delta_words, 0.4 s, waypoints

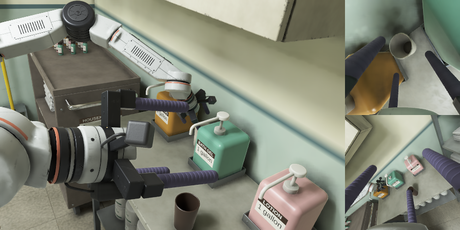R 42 257 330, 86 24 46, 49 -10 -87, 116. L 161 589 955, 42 83 36, 23 28 -93, 102. Camera 716, 5 51 86, 99 -10 0

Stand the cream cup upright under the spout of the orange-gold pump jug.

R right 0 tipaway 0 L right 33 down 60 away 22 tipaway 0
